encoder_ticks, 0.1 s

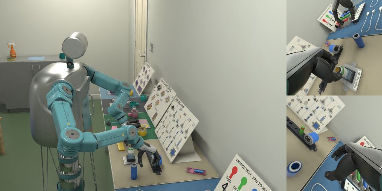R joints 48 66 -59 111 49 -52 34, 482 -301 133, 0 0 -100, 97 26 0, 50, tips 15 14 124, 24 79 125, 6 79 125. L joints 70 8 -98 107 27 -83 84, 388 -69 111, 0 1 -100, -94 34 0, 30, tips 15 -24 125, 23 -69 125, 7 -69 125. Torso joints 363. Base. Camera 440 -1494 920, 1 94 -34, 100 0 2
2589,2796,1380,3316,2603,1453,2435,50,15,14,124,24,79,125,6,79,125,2849,2144,936,3270,2351,1107,3009,30,15,-24,125,23,-69,125,7,-69,125,363,0,0,2048

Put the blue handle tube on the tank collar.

2593,2800,1383,3325,2607,1446,2436,50,15,14,124,24,80,125,6,80,125,2854,2146,943,3279,2358,1099,3007,31,16,-24,125,23,-69,125,7,-70,125,363,0,0,2048
